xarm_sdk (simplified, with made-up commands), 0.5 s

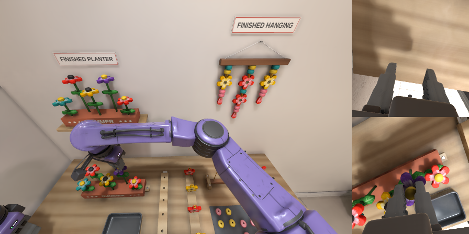R 442 149 201, 13 -7 -99, -44 -90 0, 16. L 318 440 110, 0 0 -100, -19 -98 0, 40. Base. Camera 135 -19 643, 78 -18 -60, -22 -97 0
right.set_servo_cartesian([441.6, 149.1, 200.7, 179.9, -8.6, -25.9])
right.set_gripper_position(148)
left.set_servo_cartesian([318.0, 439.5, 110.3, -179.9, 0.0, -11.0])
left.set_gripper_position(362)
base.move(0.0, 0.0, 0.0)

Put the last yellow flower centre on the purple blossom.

right.set_servo_cartesian([440.8, 150.5, 195.3, 180.0, -8.6, -25.9])
right.set_gripper_position(0)
left.set_servo_cartesian([318.0, 439.3, 110.4, -179.9, -0.1, -11.0])
